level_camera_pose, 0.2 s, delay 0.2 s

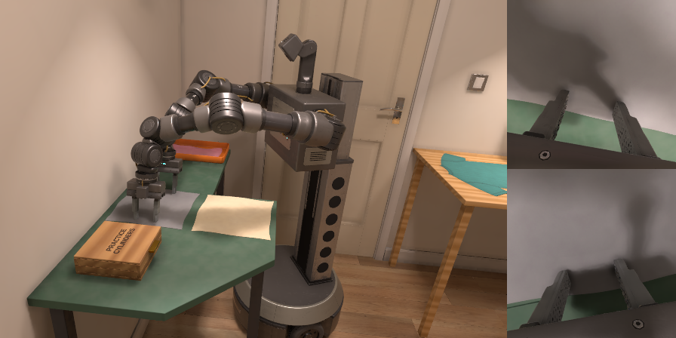R -288 627 1196, -1 99 -14, -100 0 9, 54. L -307 627 995, -2 98 -17, 100 0 -9, 54. Base. Camera 642, 3 40 92, 100 -7 0
R428657549499599486400500509054 L423657499498598483600500491054 B500500500

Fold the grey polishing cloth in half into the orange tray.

R428657549499599486400500509047 L423657499498598483600500491047
